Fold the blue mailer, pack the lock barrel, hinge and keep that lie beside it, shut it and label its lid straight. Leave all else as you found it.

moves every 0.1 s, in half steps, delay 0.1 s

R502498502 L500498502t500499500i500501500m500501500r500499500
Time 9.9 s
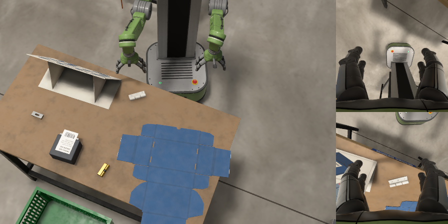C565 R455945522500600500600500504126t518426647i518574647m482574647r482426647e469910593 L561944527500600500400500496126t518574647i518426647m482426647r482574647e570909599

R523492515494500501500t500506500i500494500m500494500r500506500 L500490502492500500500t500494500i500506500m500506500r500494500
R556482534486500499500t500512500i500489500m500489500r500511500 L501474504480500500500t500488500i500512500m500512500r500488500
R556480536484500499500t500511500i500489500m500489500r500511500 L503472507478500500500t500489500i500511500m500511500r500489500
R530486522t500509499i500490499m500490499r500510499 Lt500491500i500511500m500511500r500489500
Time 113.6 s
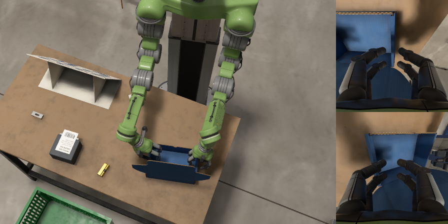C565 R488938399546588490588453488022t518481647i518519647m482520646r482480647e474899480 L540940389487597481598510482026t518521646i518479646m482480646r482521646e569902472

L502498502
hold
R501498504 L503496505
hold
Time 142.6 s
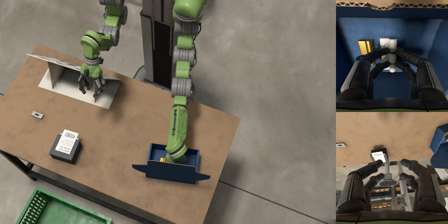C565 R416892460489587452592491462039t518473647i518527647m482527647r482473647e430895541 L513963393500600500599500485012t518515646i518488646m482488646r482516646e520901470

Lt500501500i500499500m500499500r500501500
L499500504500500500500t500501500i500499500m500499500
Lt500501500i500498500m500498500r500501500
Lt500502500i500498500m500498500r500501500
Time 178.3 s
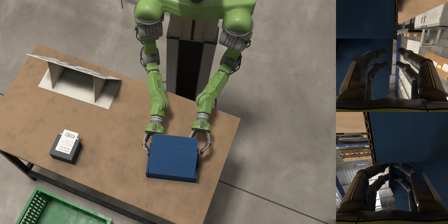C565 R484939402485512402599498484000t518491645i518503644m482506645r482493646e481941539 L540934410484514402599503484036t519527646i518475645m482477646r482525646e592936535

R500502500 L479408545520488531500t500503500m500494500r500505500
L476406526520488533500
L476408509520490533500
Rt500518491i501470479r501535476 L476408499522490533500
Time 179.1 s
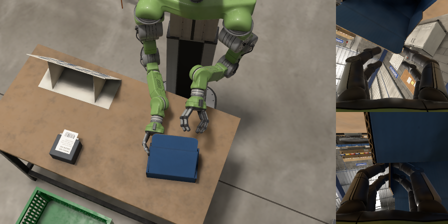C565 R484939402484512402599498484000t519491645i518503644m482506645r482493646e481941539 L531898417488535407588548506047t519532646i518468646m482468646r482532646e575927513

L453444448525488528500
L446454434528486524500
L445464430528486524500
L453500441526486524500
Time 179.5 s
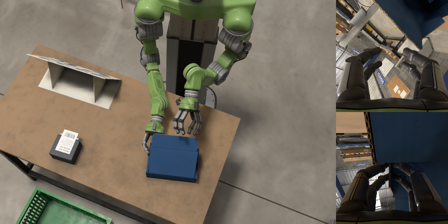C565 R484939402484512402599498484000t519491645i518503644m482506645r482493646e481941539 L521887406489549413575561524047t519532646i518468646m482468646r482532646e560913494

L462540456522486523500
L470562469520484520500
Rt499517491i501470478m501474484r501535475 L476560479518484520500
L486546499518482522500
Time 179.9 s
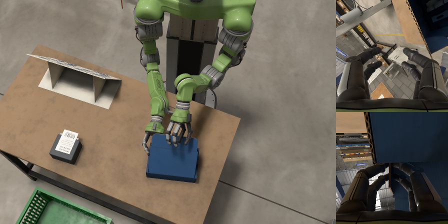C565 R484939402484512402599498484000t519491645i518503644m482506645r482493646e481941539 L513894397490560421562566542047t519532646i518468646m482468646r482532646e556909489

L496530518518480522500
L503524527520480522500
Ri501469477m501474484r501535475 L505528526520480520500
L506534522520478520500t500501501
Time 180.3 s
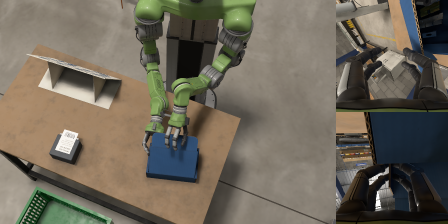C565 R484939402484512402599498484000t518491645i518504644m482506645r482493645e481941539 L512901400490569428544568559046t518531646i518468646m482468646r482532646e556908490

L507538518521476519500t500502501
L507542514521476517500
L509548508523478515500e504500491
Ri501468476m501474484r501535475 L508554500526480513500t500503501r500502501e500504480
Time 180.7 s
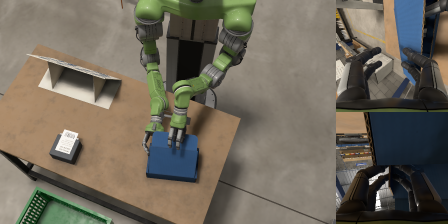C565 R484940402484512402599498484000t518491645i518504644m482506645r482493645e481941539 L514909403491578437524563574045t518530646i518468646m482468646r482530646e557907489

L506556491527482510500t500505501e495502474
L504542491518488504500t500508502r500503501
Lt500508501
Lt500507501r500506501
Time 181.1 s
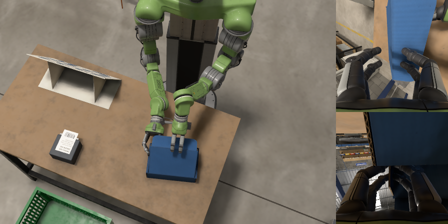C565 R484940402484512402599498484000t518491645i518504644m482506645r482493645e481941539 L514917402492586449512552585046t518531647i518468646m482468646r482528645e557906486

Lt500505501r500508502
Rt500513494i501475483m501480489r501528483 L504502503498500502500
Rt500504498i500491495m500493497r500510495 L503482507489500502500r500508502
Rt500499500i500501500m500501500r500500501 L500460508479500502500t500501500r500508502
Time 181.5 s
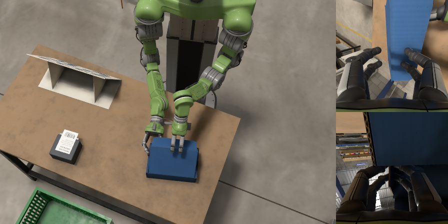C565 R484940402484512402599498484000t518491645i518504644m482506645r482493645e481941539 L515917403492585448512552584051t518535647i518468646m482468646r482530646e557907487

R500498502501498504500t500499500i500501500m500501500r500499500 L494454499473500503500i500501500m500501500r500502500
R499500504501496504500t500499500i500501500m500501500r500499500 L487460483473500505500t500494498i500507499m500507499r500491498
R497502504501494504500t500498500i500501500m500501500r500499499 L489478483481500502500t500489497i500513497m500513497r500483496
R499500506501494504500t500494500i500507500m500507500r500493499 L495490493t500487497i500516496m500516496r500481495
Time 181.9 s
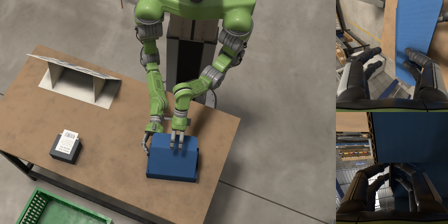C565 R483939402486512402599500486002t519489646i518507645m482508646r482491646e481941539 L513908401491575435510566575044t518532646i518472646m482472646r482530646e556909488

R502496531501496504500t500492501i500513501m500510501r500489500 L500496500t500502501i500494501m500494501r500505501
R506492558501496504500t500494501i500513501m500509501r500491501 Li500488503r500512503
R508490573i500508501m500506501 Lr500515503
R508490571 Lr500511501
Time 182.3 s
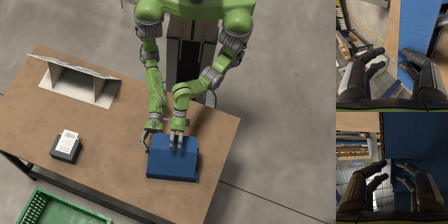C565 R484939409489513401599503489022t519481646i518519646m482518646r482481646e479939549 L512908400491574434511567573044t518531646i518471646m482471646r482528646e556909488

R506494552t500499500
R498498530t500503500i500499501m500497500r500503500 Lr500506500
R471498514500498500500t500505500i500496501m500495500r500505500
R441498508502498498500m500495500r500505500 Lr500503501
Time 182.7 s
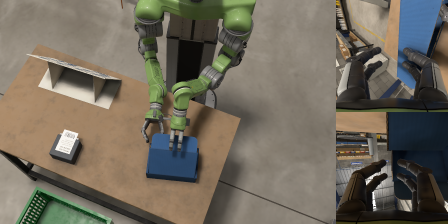C565 R484938419489513401599503490022t519482647i518520647m482518647r482482647e478937557 L512907400491574434511567573048t518532647i518468647m482469646r482535647e556909488

R427500499503498496500t500505500i500494500m500495500r500505500 Lr500501501
R438500473507496495500t500505500i500494500m500495500r500505500
R454500446512492492500i500494500r500504500e516496432 Lr500500501
R465500430515488489500t500504498i500493497m500493497r500507497e502506411 L498500502r500501500
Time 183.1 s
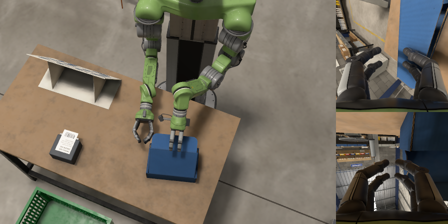C565 R471938415492517402600500492008t519489647i518513647m482512647r482488647e485933551 L513907401491574433511567573048t518532647i518468647m482469646r482534647e556909488

R468502426521486486500t500501500i500498500m500499500r500501500e490504400 L485500503r500500499e500500502
R471502433526484483500 L476502505r500499499e485504495
R478498447529482479500i500501501 L470498506
R485502462529480479500 L470498508
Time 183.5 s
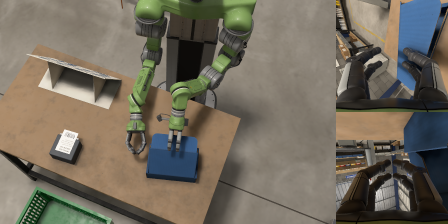C565 R465939400505531405599490502004t519490646i518510647m482510646r482490646e482934531 L509908401491574434511567573048t518532647i518468647m482469646r482533646e554909488

R490500471531480480500 L472498509
R491500474531480480500 L478500508
R491500474531480480500 L489500504
R491502474531480480500 Lr500500501
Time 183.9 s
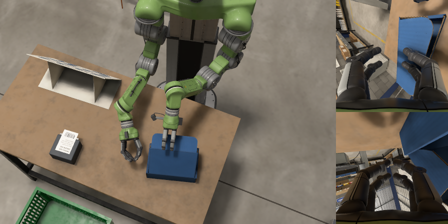C565 R463940394523548415596474512004t519490647i518510647m482510647r482490647e475929514 L504908402491574433511567573048t518532647i518468647m482469646r482532646e551908488

R491502474531482480500
R493500474528482481500
R491502474528480481500
R491504474529480479500
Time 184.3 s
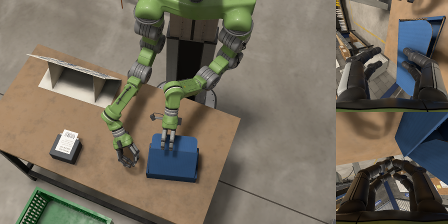C565 R461941389541559431589458517004t519490647i518510647m482510647r482490647e466920498 L503908402491574434511567573048t518532647i518468647m482469646r482532647e551908488

R491502472529482479500 Lr500500499
R493504472531482480500
R499506467530482482500
R506510462526484483500
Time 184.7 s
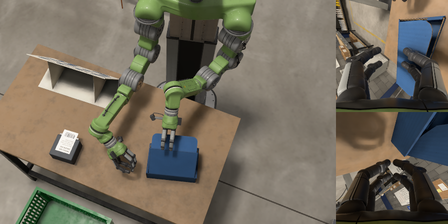C565 R460943383559564451579441518004t519490647i518510647m482510647r482490647e456907480 L503908402491574433511567573048t518532647i518468647m482469646r482531646e551908488

R519516455521488486500
R529522449517492489500
R549524451514496491500 Lr500501500
R576524458511498494500
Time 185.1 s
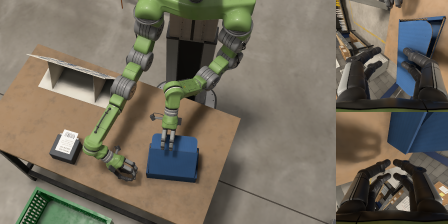C565 R464947374570563467570430515004t519490647i518510647m482510647r482490647e452894463 L503908402491574433511567573048t518532647i518468647m482469646r482531646e551908488

R600524469509498496500 Lr500502501
R612522480507500495500e551522480
R592514490505500497500e542530494
R547506497e522518500
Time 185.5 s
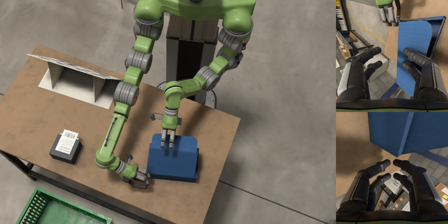C565 R484952368573562473567426511004t519490647i518510647m482510647r482490647e461895457 L504908402491574433511567573048t518532647i518468647m482469646r482532647e551909488

Re504500499
R501500504 Lr500501500e504494501
hold
hold
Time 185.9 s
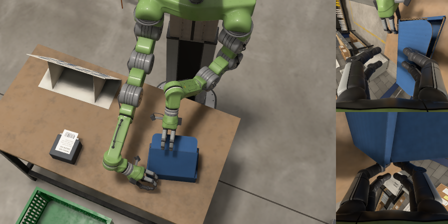C565 R487953367573562473567426511004t519490647i518510647m482510647r482490647e461895457 L503908402491574434511567573048t518532647i518468647m482469646r482532647e552908488

hold
hold
Lr500501499
R503496505 L504500501
hold
